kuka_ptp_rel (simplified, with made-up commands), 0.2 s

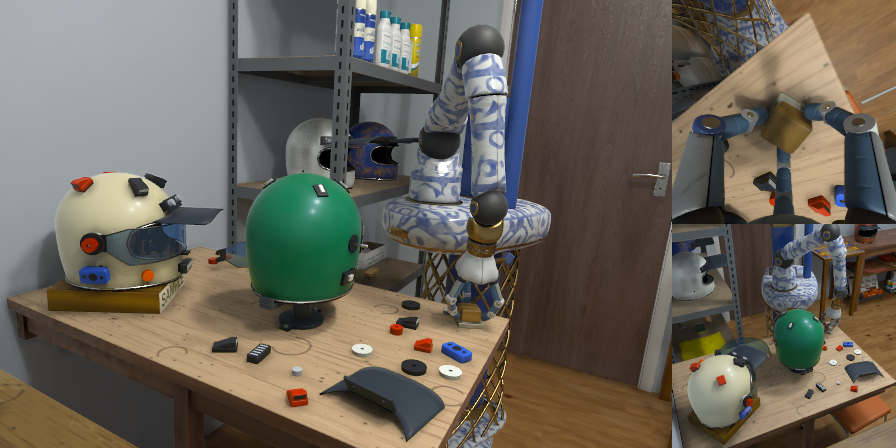R joints -52 49 7 124 -11 20 18, 215 262 32, -13 -16 -98, 63 75 -21, 50, tips 0 -29 145, 30 16 145, -31 17 145. Torso joints 588. Base. Camera 1078 852 429, -61 -77 -21, -79 61 5

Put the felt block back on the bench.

PTP_REL {A1 0.12, A2 -0.69, A3 0.15, A4 0.28, A5 0.08, A6 0.41, A7 -0.05}
GRIP(70.2)
SET_thumb({thumb_x 0.0, thumb_y -8.3, thumb_z 0.3})
SET_index({index_x 6.1, index_y 4.6, index_z 0.5})
SET_middle({middle_x -6.5, middle_y 3.9, middle_z 0.6})
